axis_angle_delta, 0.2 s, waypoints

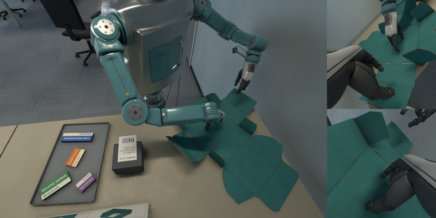R 469 27 797, 1 0 -100, 11 99 0, 44, tips 15 7 124, 14 89 125, 6 44 73. L 435 237 903, -9 -9 -99, -65 76 -1, 29, tips 15 -17 124, 15 -78 126, 6 -44 74. Base. Camera 622 -446 1464, -47 41 -78, 66 75 0

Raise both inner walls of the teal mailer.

right position: -0.2 -0.5 -1.6; rotation: -0.87 0.23 0.44 1.9; gripper: 4.7; thumb: 0.0 -0.4 0.0; index: 0.1 0.0 0.1; middle: 0.0 0.0 0.0
left position: 0.5 3.6 -1.0; rotation: -0.16 0.13 0.98 12.8; gripper: 2.9; thumb: 0.0 0.1 0.1; index: 0.0 0.1 0.0; middle: 0.0 0.0 0.0
base: 0.0 0.0 0.0
